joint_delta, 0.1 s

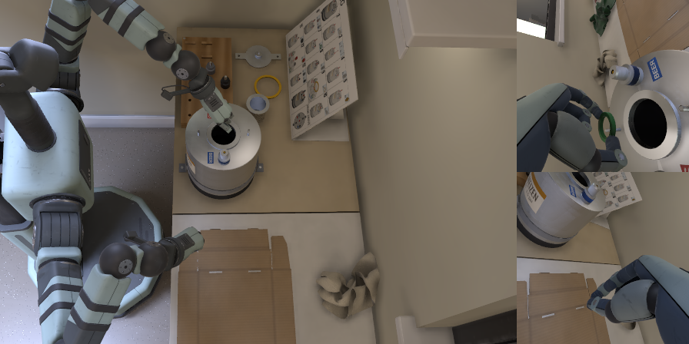R joints 159 78 68 133 78 -26 -60, 360 -265 1047, 0 0 -100, 83 56 0, 0, tips 13 37 104, 14 46 105, 5 37 57, -8 35 50. L joints 162 17 33 115 12 -17 -58, 484 63 1056, 30 16 -94, -46 89 1, 16, tips 14 -19 91, 14 -58 92, 5 -37 53, -8 -36 47. Torso joints 653. Base. Camera 372 -599 2264, 14 38 -91, 99 -14 9

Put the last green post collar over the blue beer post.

R500500500500500500500501t500502499i500497499m500500500r500500500 L477432546468496509531485t500497498i501506498m500500500r500500500 B500500500
